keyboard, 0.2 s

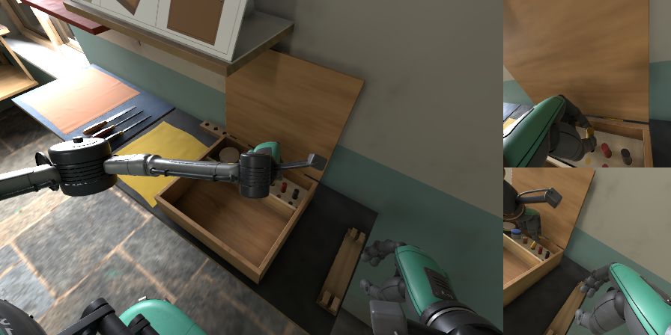R 208 412 110, -17 96 24, 42 -15 90, 26, tips 15 26 124, 24 67 126, 7 67 125, -10 40 66, -21 39 59. L 81 472 363, 30 94 15, 4 14 -99, 2, tips 15 -35 124, 16 -59 125, 6 -45 62, -10 -43 55, -22 -42 51. Base. Camera 566, 2 78 62, 100 -3 0

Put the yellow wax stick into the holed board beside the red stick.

L> f3 w1 x2
